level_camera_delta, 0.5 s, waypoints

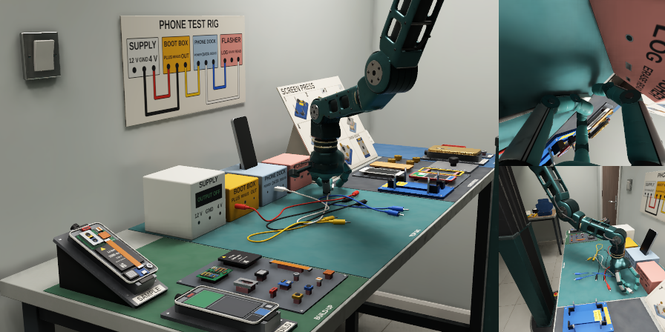R 211 445 1730, 15 75 65, 17 -66 73, 26, tips 0 9 129, 24 14 152, -24 14 153. Base. Camera 454, 0 22 98, 100 1 0

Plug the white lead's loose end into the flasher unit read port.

R501503500500500500503t500505494i500500501m501500499 B500500500
